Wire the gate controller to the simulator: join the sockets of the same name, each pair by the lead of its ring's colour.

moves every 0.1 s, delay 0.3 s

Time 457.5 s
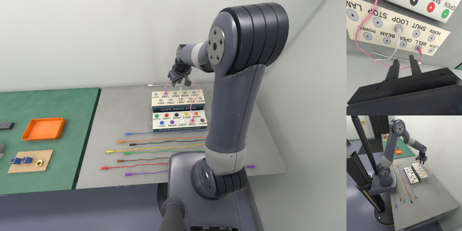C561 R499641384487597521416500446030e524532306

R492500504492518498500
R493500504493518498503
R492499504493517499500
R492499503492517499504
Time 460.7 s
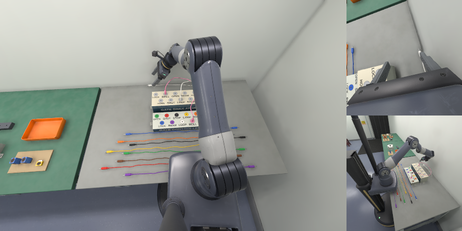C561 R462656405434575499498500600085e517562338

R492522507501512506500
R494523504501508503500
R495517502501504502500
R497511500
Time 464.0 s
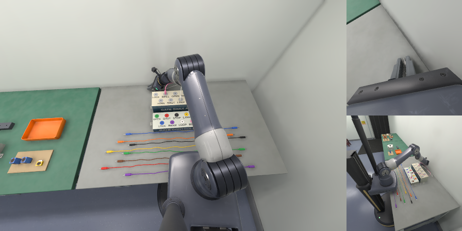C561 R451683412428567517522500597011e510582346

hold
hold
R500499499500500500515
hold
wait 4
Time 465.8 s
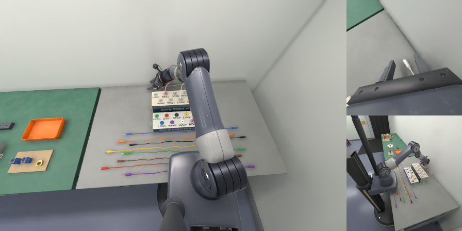C561 R455674410427567517523500597062e513573343

hold
hold
hold
hold
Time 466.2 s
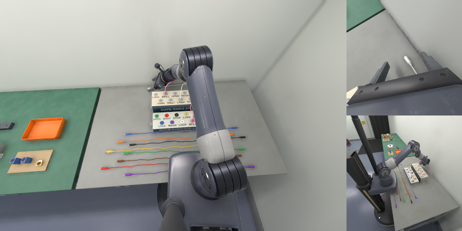C561 R457673409427567517523500597090e514572343

R499503499500496500460
R497507499500492500460
R496509499500490500460
R496510499500490500460
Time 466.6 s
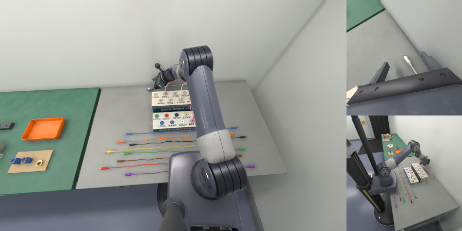C561 R457673410427567517523500597090e514572343

R496512499500491500467
R496513499501492500500
R497512499
R498510499
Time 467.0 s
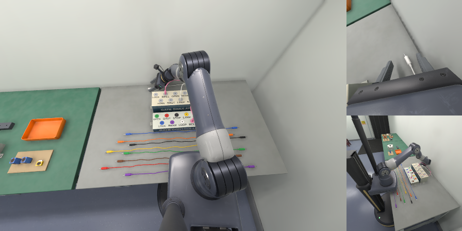C561 R455677410426567506509500600061e514579346

R499505500
hold
R500501499500500500500
hold
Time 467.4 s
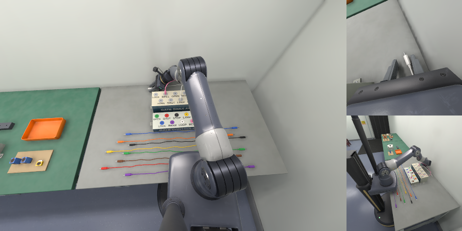C561 R453683410426567502502499600037e513586348

hold
R500501499500500500463
hold
hold
R500501502
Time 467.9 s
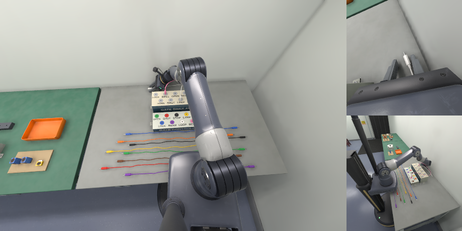C561 R453683410426567501501500600037e513586348

hold
hold
hold
hold
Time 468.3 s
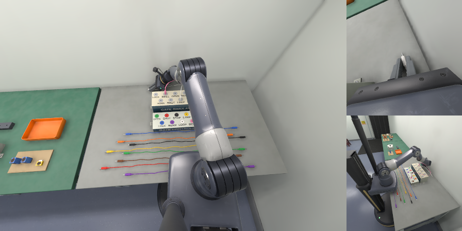C561 R453683409425567500501501600011e513587348

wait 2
R500487500
R500472500
R501460499
R501456498
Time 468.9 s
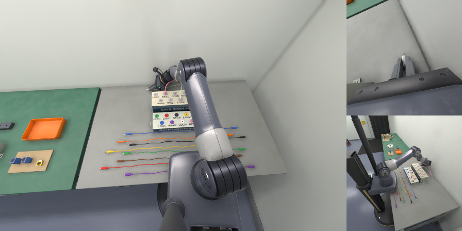C561 R453681409426567501501500600010e513585347

R501454498
R502454497500500499500
R506454493500500496500
R511455486500499492500
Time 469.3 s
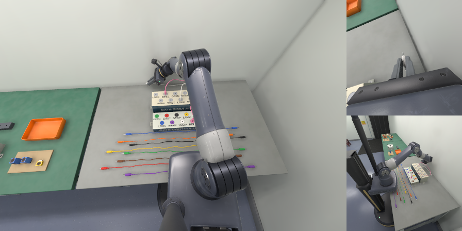C561 R453663409426567501502500600010e514572343

R516457478500499487500
R521462472500499483500
R524470469499499481500
R525477468499498480500
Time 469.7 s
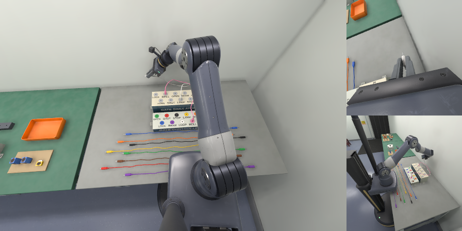C561 R456646406432573501501499600010e515561336

R524485469500498480500
R524491469500499481500
R524497470500499481500
R525500470500498481500
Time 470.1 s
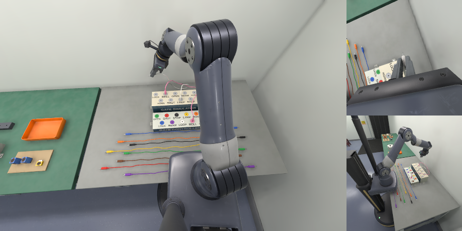C561 R466634393455589500499500600010e516545322

R525501469500498480500
R525500469500499480500
R524500470501499481500
R525500470501498481500
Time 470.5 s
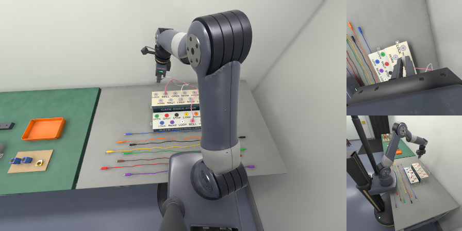C561 R478633378486599500496500600010e516535309

R525499470501498481500
R524499470501499481500
R524500470501499481500
R525501470501499480500
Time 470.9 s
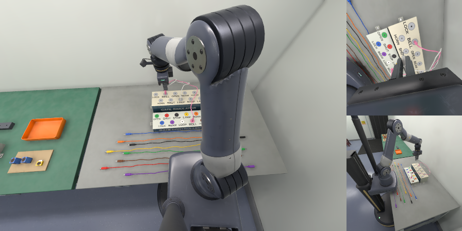C561 R487633367511599501494500600010e515532302

R524501470501499481500
R524503470501499481500
R523506471501499481500
R522511472501499482500
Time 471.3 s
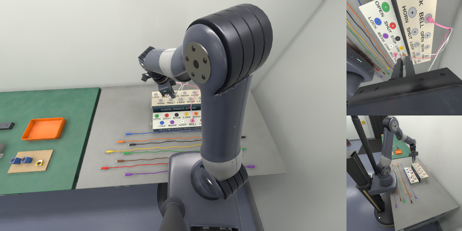C561 R498633354539592504492499600010e514529295

R517523479501499487500
R510536487501499492500
R505543494500500496500
R502543498
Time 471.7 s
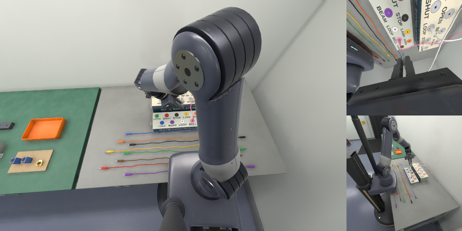C561 R508639341564577507489500599010e508530294

R501536500
R500528500
R500519500
R501511500
